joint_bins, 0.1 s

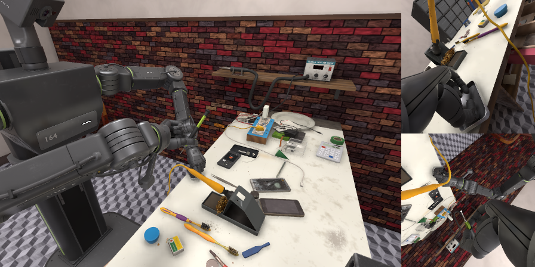R joints 82 33 -76 95 127 -40 -140, 545 63 301, 62 75 -23, -78 57 -25, 0, tips 15 32 89, 15 52 91, 6 38 53, -8 35 48, -17 33 45. L joints 74 74 -113 116 39 -18 36, 441 248 3, 9 -7 -99, -79 60 -12, 6, tips 14 -26 90, 15 -52 91, 6 -37 61, -8 -35 54, -18 -33 49. Torso joints 659. Camera 762 -319 558, -40 78 -48, 89 46 0

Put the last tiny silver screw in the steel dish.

128 128 128 128 128 128 128 1 128 128 128 128 128 128 128 128 128 128 128 128 128 128 128 131 129 127 130 132 127 125 6 129 125 127 129 131 127 128 128 127 128 128 127 129 128 127 128
